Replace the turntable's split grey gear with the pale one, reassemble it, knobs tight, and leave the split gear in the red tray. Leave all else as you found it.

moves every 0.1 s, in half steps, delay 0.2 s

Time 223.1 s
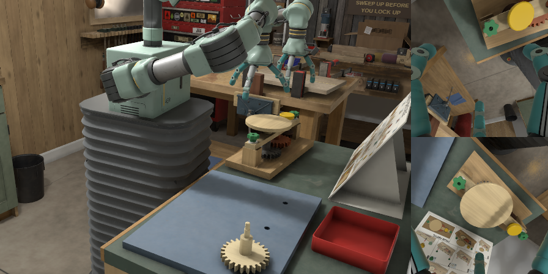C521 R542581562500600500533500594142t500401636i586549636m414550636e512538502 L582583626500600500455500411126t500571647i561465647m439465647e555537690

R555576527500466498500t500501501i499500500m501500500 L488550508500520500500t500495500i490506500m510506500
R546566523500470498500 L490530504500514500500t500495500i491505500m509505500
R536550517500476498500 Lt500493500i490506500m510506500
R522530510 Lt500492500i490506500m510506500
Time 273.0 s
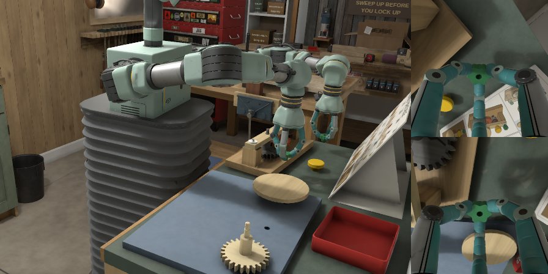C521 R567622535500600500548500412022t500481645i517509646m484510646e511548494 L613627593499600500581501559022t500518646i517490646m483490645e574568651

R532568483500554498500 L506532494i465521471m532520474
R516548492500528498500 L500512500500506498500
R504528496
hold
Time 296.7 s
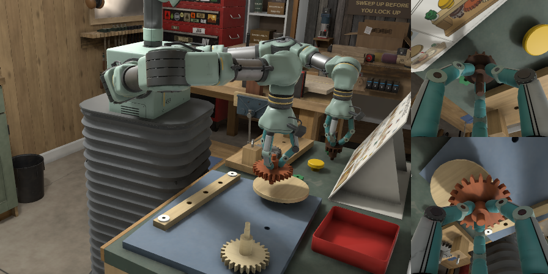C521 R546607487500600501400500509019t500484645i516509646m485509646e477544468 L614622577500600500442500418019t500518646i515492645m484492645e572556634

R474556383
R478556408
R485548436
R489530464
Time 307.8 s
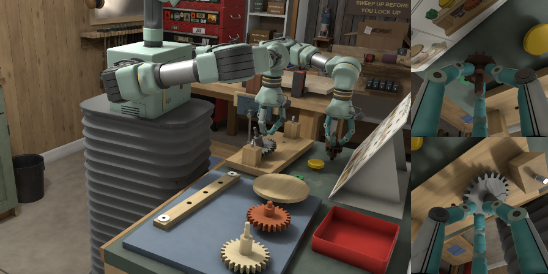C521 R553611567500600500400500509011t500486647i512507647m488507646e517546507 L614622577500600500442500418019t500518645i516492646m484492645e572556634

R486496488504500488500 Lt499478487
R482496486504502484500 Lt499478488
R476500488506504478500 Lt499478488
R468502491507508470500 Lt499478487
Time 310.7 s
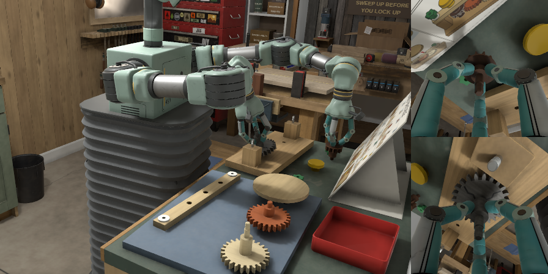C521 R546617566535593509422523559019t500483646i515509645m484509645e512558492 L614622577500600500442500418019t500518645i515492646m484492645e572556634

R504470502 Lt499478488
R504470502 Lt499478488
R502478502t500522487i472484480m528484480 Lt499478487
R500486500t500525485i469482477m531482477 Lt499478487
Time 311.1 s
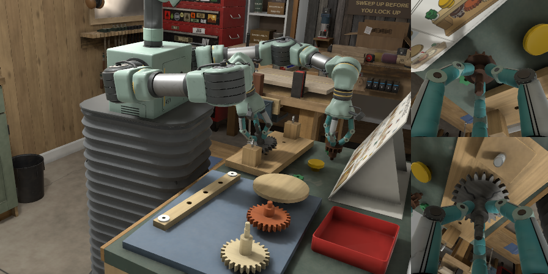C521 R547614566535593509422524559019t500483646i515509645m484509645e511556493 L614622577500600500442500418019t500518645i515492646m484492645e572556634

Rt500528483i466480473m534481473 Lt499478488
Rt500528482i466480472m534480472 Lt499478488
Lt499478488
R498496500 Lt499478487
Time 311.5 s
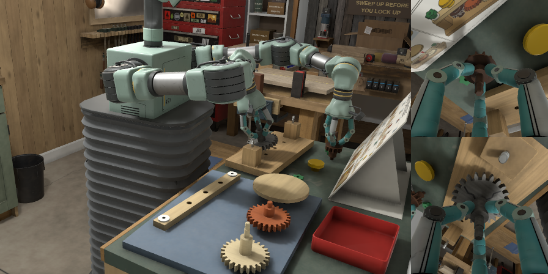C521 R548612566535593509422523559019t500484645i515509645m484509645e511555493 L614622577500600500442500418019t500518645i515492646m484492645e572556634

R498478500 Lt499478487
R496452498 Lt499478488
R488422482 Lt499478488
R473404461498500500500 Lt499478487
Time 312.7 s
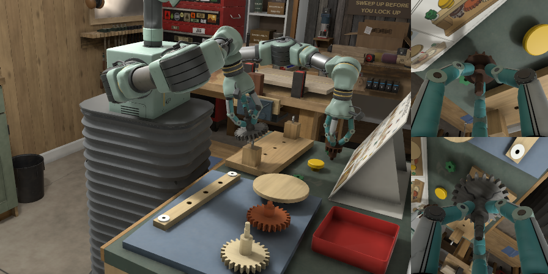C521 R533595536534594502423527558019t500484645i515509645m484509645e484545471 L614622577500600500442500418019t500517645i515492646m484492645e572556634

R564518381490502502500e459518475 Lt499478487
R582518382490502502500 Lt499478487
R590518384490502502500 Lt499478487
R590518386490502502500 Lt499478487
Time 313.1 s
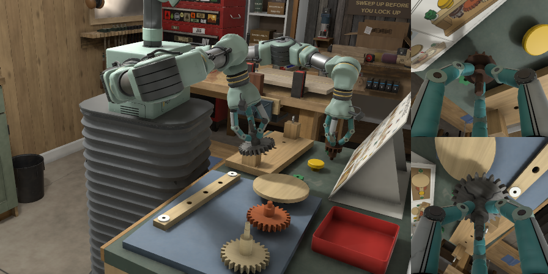C521 R540599516533594497423528557019t500484645i515509645m484509645e474548465 L614622577500600500442500418019t500517645i515492646m484492645e572556634

R590516386490502500500t500527483i467480473m535481472 Lt499478487i481513487
R590516386490502500500 Lt499478487
R592516386490502500500 Lt499478487
R592518388490502500500 Lt499478488i481512488
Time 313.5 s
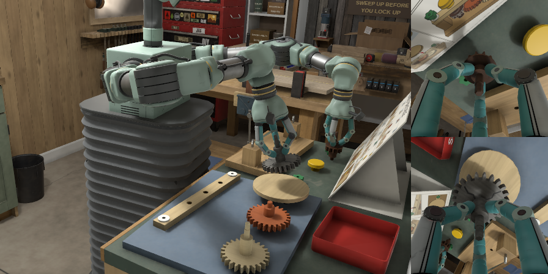C521 R555602497531595493423530557019t500484645i515509645m484509645e476550465 L614622577500600500442500418019t500518645i515492645m484492645e572556634

R594516388490500500500 Lt499478487
R592516388490500500500 Lt499478487
R592516390490502500500 Lt499478487
R590514392490502500500 Lt499478487
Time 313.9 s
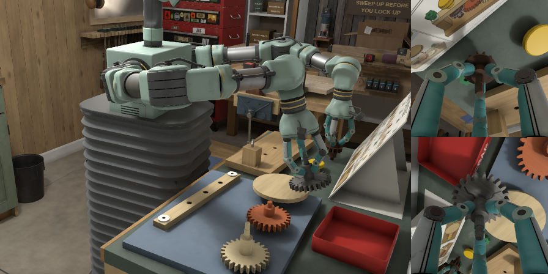C521 R570605478530595488423531556019t500484645i515509645m484509645e483553469 L614622577500600500442500418019t500518645i515492645m484492645e572556634

R582514402490502500500 Lt499478487
R570510417 Lt499478487
R549506445494500498500 Lt499478488
Lt499478488
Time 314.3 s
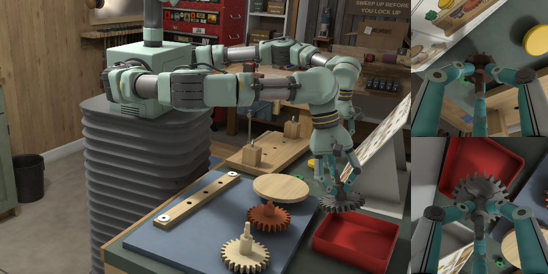C521 R584608460528595484423532555019t500484645i515509645m484509645e496556476 L614622577500600500442500418019t500518645i515492645m484492645e572556634

R510496494 Lt499478487
Lt499478487
Lt499478487
Lt499478487
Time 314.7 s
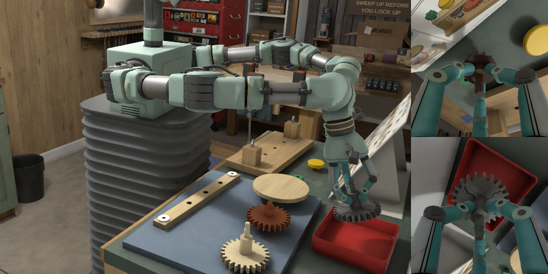C521 R587609456529594483423534554019t500484645i515509645m484509645e500557480 L614622577500600500442500418019t500518645i515492645m484492645e572556634

R498504504 Lt499478487
R498524506498502500500 Lt499478487
R498544506 Lt499478488
R498558504 Lt499478488
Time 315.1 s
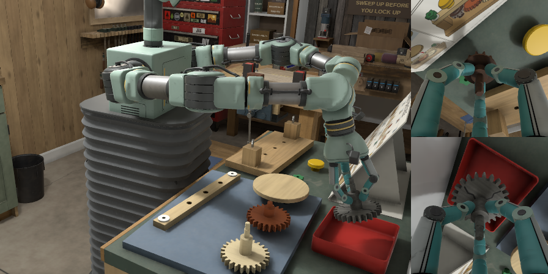C521 R587610457529594482423534554019t500484645i515509645m484509645e500557479 L614622577500600500442500418019t500518645i515492645m484492645e572556634

R496560502 Lt499478487
R496552502 Lt499478487
R496538504 Lt499478487
R496526504 Lt499478487
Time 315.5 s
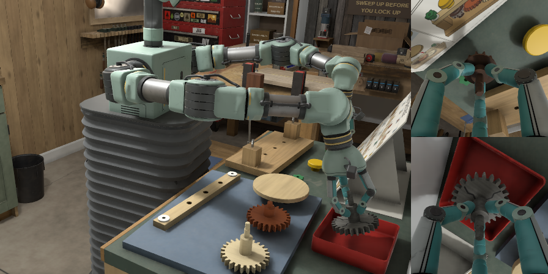C521 R588620457529594482424534555019t500484645i515509645m484509645e500563479 L614622577500600500442500418019t500518645i515492645m484492645e572556634

R496516504 Lt499478487
Lt499478487
R496502502i466481473m535481471 Lt499478488
Lt499478488
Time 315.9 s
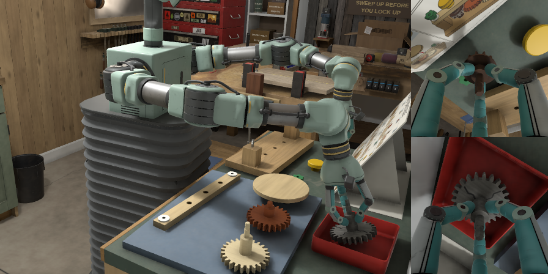C521 R587624457529594482424534555019t500484645i515509645m484509645e500565478 L614622577500600500442500418019t500518645i515492645m484492645e572556634

Lt499478487
Lt499478487
Lt499478487
Lt499478487
R498496504 Lt499478487
R496496506 Lt499478487
Lt498478488
Lt498478488
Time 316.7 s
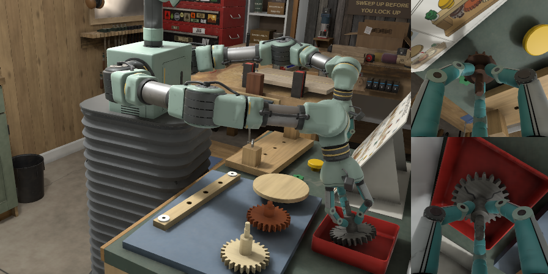C521 R587624457529594482424534555019t500484645i515509645m484510645e500565478 L614622577500600500442500418019t500518645i515492645m484492645e572556634

Lt498478487
Lt498478487
Lt498478487
Rt500524485i469482477m533482474 Lt498478487
R498496502500498500500t500512495i485491492m517491491 Lt498478487
Rt500499500i500500501m500500501 Lt498478488
R498496504498496500500t500498500i501501500m499501500 Lt498478488
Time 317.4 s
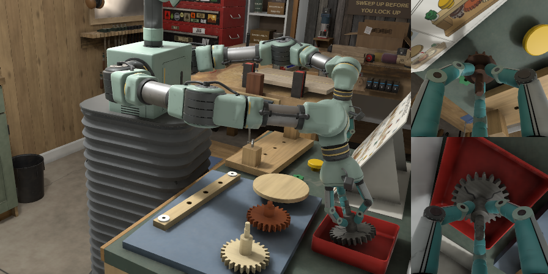C521 R587624457529594482423534554020t500483646i516509646m484510646e499565478 L614622577500600500442500418019t500518645i515492645m484492645e572556634

R496496504498496500500t500498499i502501499m498501499 Lt498478487
R492482506t500497499i502502499m497502499 Lt498478487
R486462508t500491500i508504500m492504500 Lt498478487
R480444512t500491501m492504501 Lt498478488
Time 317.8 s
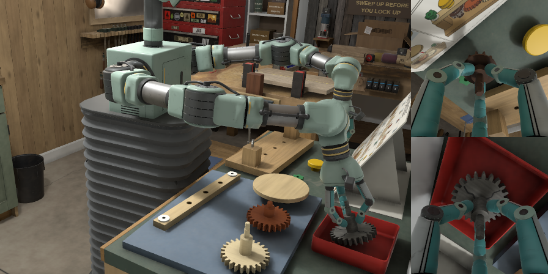C521 R587624457529594482422535553026t500480645i518511646m481511646e499565478 L614622577500600500442500418019t500518645i515492645m484492645e572556634

R476434514t500493501m495503501 Lt498478488
R470428511500498502500 Lt498478488
R462424503500494504500 Lt498478487
R440438485500486510500 Lt498478487
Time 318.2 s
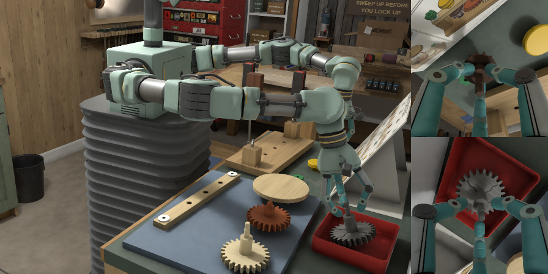C521 R584614459530594482422535552042t500471646i525515646m475515646e496559476 L614622577500600500442500418019t500518645i515492645m484492645e572556634

R411458466500476516500i501500500 Lt498478488
R387480448502468522500 Lt498478488
R375490439504464524500 Lt498478488
R371494437504462524500 Lt498478488
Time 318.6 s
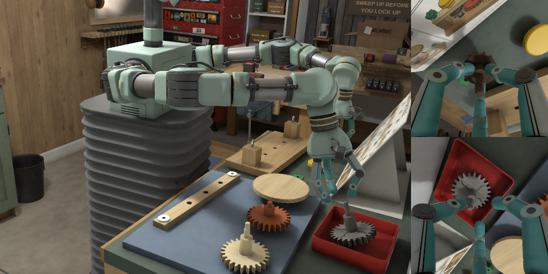C521 R572607455524596484415529544043t500471646i526515646m475515647e487553471 L614622577500600500442500418019t500518645i515492645m484492645e572556634

R369496437504460524500 Lt498478488
R369498439506460524500 Lt498478488
R371496439506460524500 Lt498478488
R373498439508460522500 Lt498478488
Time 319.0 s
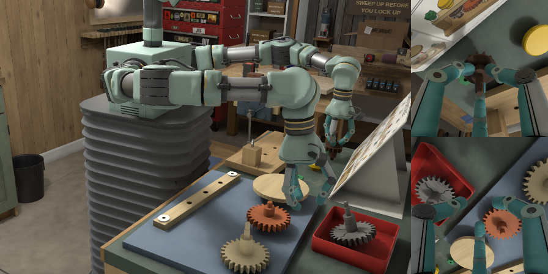C521 R551606444514599491404516524043t500471646i526515646m475515647e473551464 L614622577500600500442500418019t500518645i515492645m484492645e572556634

R379500442508462520500 Lt498478488
R395500450508468518500 Lt498478488
R417500462506474514500 Lt498478488
R445498475504482510500 Lt498478488
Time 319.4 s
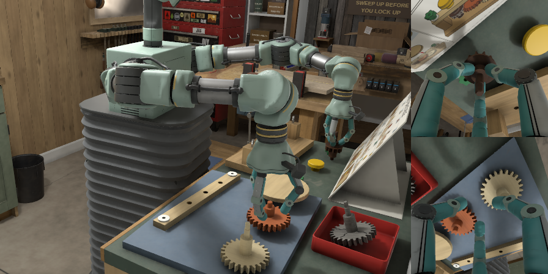C521 R532607434504600498400504504043t500471646i526515646m475515647e462551461 L614622577500600500442500418019t500518645i515492645m484492645e572556634

Lt498478488
R486498498 Lt498478488
Lt498478488m524520481
Lt498478488
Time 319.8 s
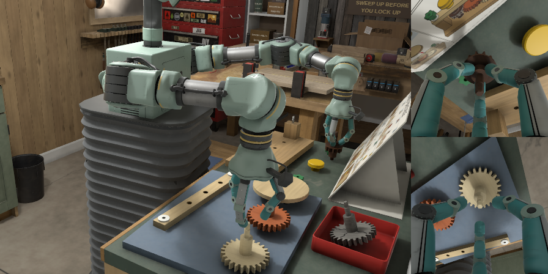C521 R525607431500600500400500496043t500471646i526515646m475515647e460550460 L614622577500600500442500418019t500518645i515492645m484492645e572556634

Lt498478488
R498502504 Lt498478488
R498520506 Lt498477487
R498542506500502500500 Lt498477487
R498560506 Lt498478487
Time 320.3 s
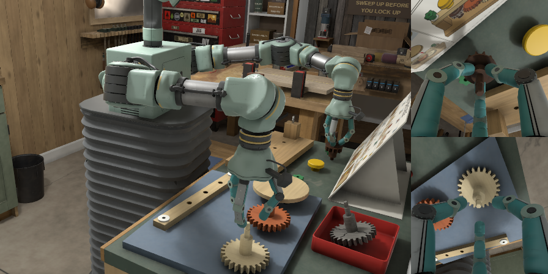C521 R525608431500600500400500496043t500471646i526515646m475515647e459551460 L614622577500600500442500418019t500518645i515492645m484492645e572556634

R498568504 Lt498478488
R498564504 Lt498478488
R498552504 Lt498477487
R498530504 Lt498477487m525519481
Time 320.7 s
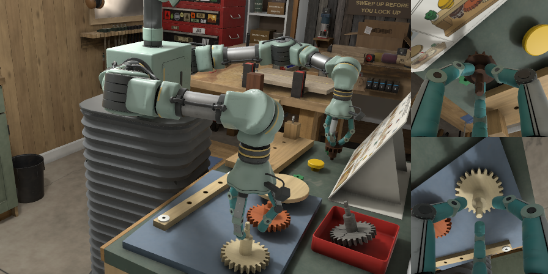C521 R525617431500600500400500497043t500471646i526515646m475515647e459556459 L614622577500600500442500418019t500518645i515492645m484492645e572556634

Lt498477487
Lt498478487
R498498504 Lt498478487
Lt498478487
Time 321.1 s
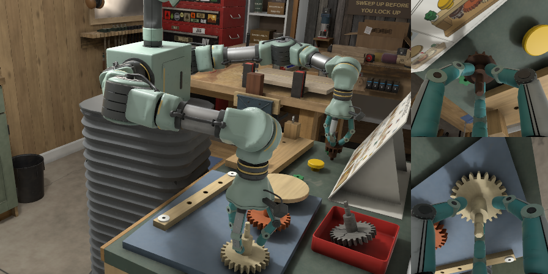C521 R525623431500600500400500497043t500471646i526515646m475515647e459558458 L614622577500600500442500418019t500518645i515492645m484492645e572556634

Lt498478488
Lt498478488
Lt498478488
R500496504 Lt498478487
Lt498477487
Lt498477487
Lt498478488
Lt498478488
Lt498478487
Rt500501500i499500500m501499500 Lt498477487
Rt500509500i492496500m508495500 Lt498477487
Rt500511500i490495500m510494500 Lt498478487
Rt500511500i490494500m510494500 Lt498478487
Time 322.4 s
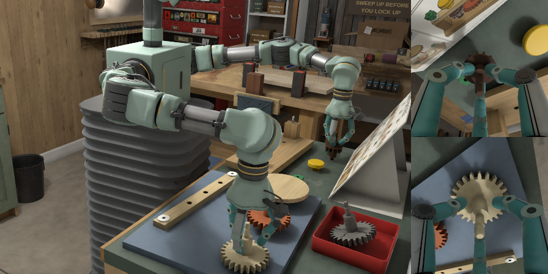C521 R525623431500600500400500497042t500471646i525515646m475515647e459558458 L614622577500600500442500418019t500518645i515492645m484492645e572556634

Rt500501500i498499499m503498499 Lt498478487
Rt500509496i488493494m513492493 Lt498477487
Rt500520489i475485483m526485482 Lt498477488
Rt500529481i465480472m535480471 Lt498478488
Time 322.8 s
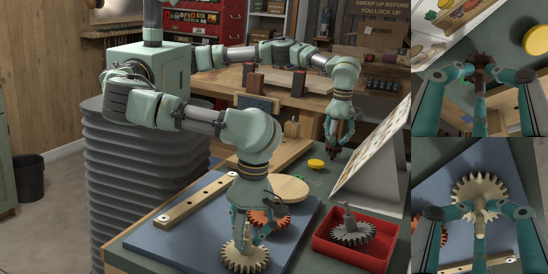C521 R525623431500600500400500497024t500480646i518510646m483510647e459558458 L614622577500600500442500418019t500518645i515492645m484492645e572556634

Rt500528482 Lt498478487i482512489
R498490504m532481473 Lt498477487
R498482504i467480473 Lt498477487
R498480504 Lt498477487
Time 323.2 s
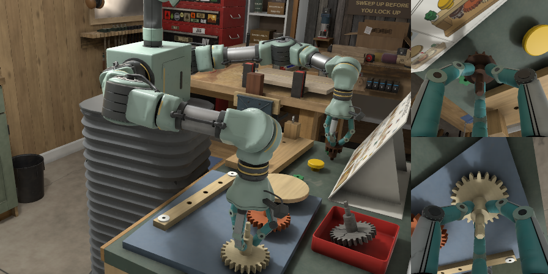C521 R525623431500600500400500497019t500483645i516510645m486509645e459558458 L614622577500600500442500418019t500518645i515492645m484492645e572556634

R498484504498500500500 Lt498477487
Lt498477487
Lt498477487
R498494502 Lt498477487
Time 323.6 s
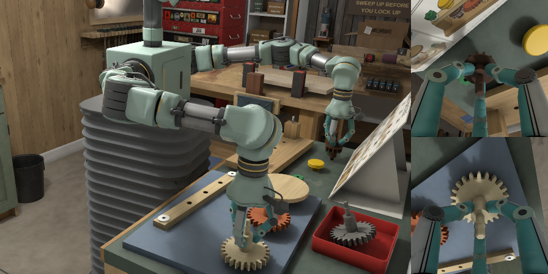C521 R525621431500600500400500497019t500483645i516509645m486509645e459557458 L614622577500600500442500418019t500518645i516492645m484492645e572556634

Lt498477487
R498488504 Lt498477487
R500468510 Lt498477487
R504446524 Lt498477487i482511489
R511430556 Lt498477487
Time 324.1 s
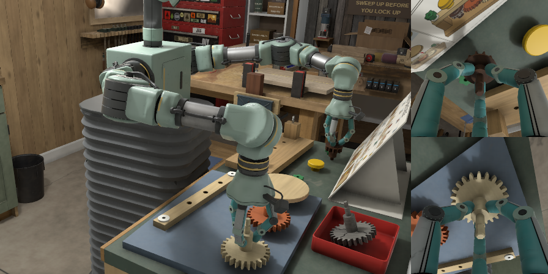C521 R525620431500600499400500497019t500483645i516509645m486509645e459557458 L614622577500600500442500418019t500518645i516492645m484492645e572556634

R516426586500502500500 Lt498477487
R520432612500504500500 Lt498477487
R523440626 Lt498477487
R527454633500504500500 Lt498477487
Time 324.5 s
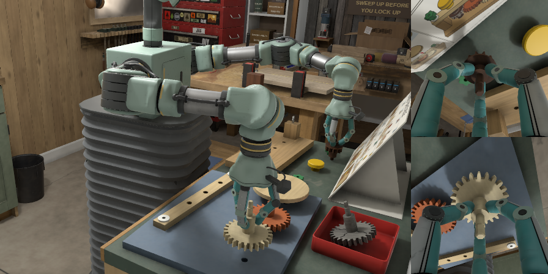C521 R527611440500600499400500498019t500483645i516509645m486509645e458551459 L614622577500600500442500418019t500518645i515492645m484492645e572556634

R527466637502504500500 Lt498477487
R529476639502504500500 Lt498477487
R527482639502504500500 Lt498477487
R527486641500504500500e554486521 Lt498477487
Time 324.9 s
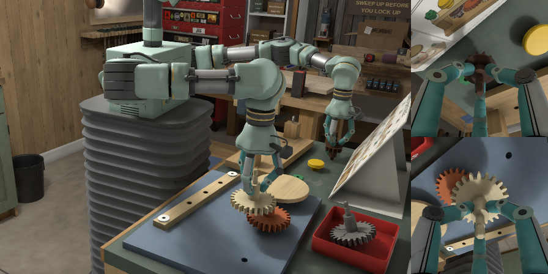C521 R531604461500600499400500500019t500483645i516509645m486509645e461547461 L614622577500600500442500418019t500518645i515492645m484492645e572556634

R527486641500504500500e565484527 Lt498477487
R527486641502504500500e569484531 Lt498477487
R527486641502504500500 Lt498477487
R527488641502504500500 Lt498477487
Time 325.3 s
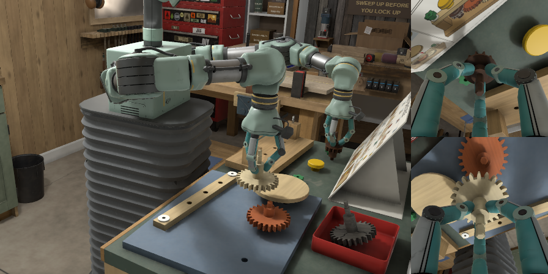C521 R536602483500600499400500502019t500483645i516509645m486509645e469545464 L614622577500600500442500418019t500518645i515492645m484492645e572557634

R529488641500504500500 Lt498477487
R529486641500504500500i467479472 Lt498477487
R527486641502504500500 Lt498477487
R527486641502504500500 Lt498477487
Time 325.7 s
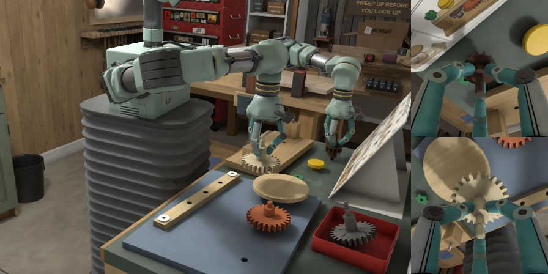C521 R541600505500600499400500505019t500483645i516509645m486509645e482542471 L614622577500600500442500418019t500518645i515492645m484492645e572557634

R527488639502504500500 Lt498477487
R527488639500504500500 Lt498477487
R527488639500504500500 Lt498477487
R527488641500504500500 Lt498477487
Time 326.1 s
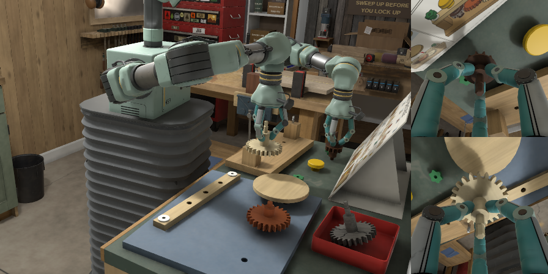C521 R546598528500600500400500507019t500483645i516509645m486509645e496541482 L614622577500600500442500418019t500518645i515492645m484492645e572556634

R527498637502504500500 Lt498477487
R523522628502504498500 Lt498477487
R520550612 Lt498477487
R516576594 Lt498477487
